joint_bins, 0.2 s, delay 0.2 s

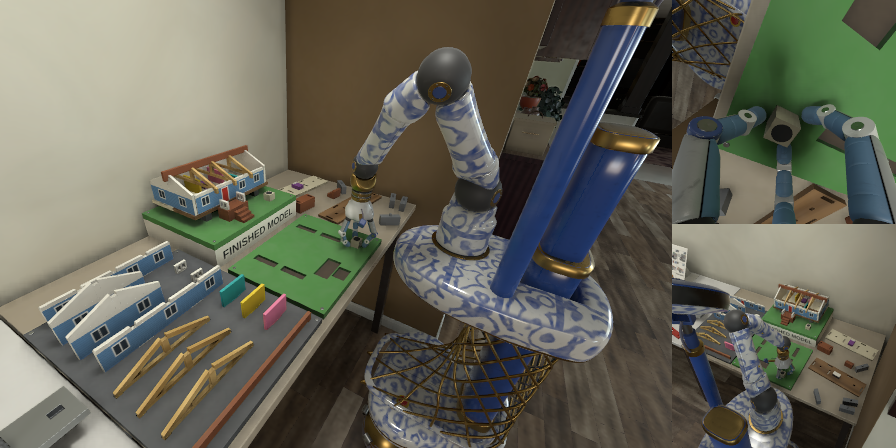R joints -65 36 -60 138 58 38 -41, 356 68 21, 0 1 -100, 100 -1 0, 44, tips 0 -30 147, 26 15 146, -26 15 147. Torso joints 511. Base. Camera 52 821 558, 39 -77 -51, -87 -48 7

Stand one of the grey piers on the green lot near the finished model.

115 116 99 125 101 141 138 98 128 126 128 130 130 128 125 129 128 127 128 128 128
